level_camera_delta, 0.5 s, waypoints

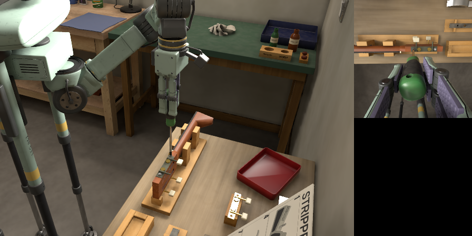R -3 413 665, 0 100 -4, -37 -3 -93, 33. Base. Camera 689, 1 57 82, 100 -3 0

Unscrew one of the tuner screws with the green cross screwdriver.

R500494500499402504491 B500500500
